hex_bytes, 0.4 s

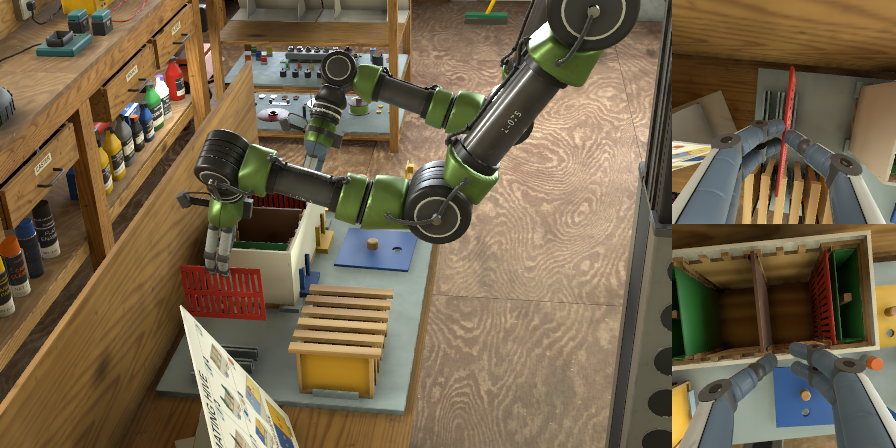R -96 899 1761, -28 96 8, 18 -3 98, 13, tips 0 -16 146, 12 14 147, -12 14 146. L -235 874 1410, -19 98 -7, 16 10 98, 0, tips 0 8 144, 12 -7 146, -12 -8 146. Base. Camera 1089, -2 49 87, 100 4 0

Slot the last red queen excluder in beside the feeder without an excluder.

5E95CA6FC912740808E6480080080080080080080080080082DC5D5BC80A8837F2FFF800800800800800800800800800800800800
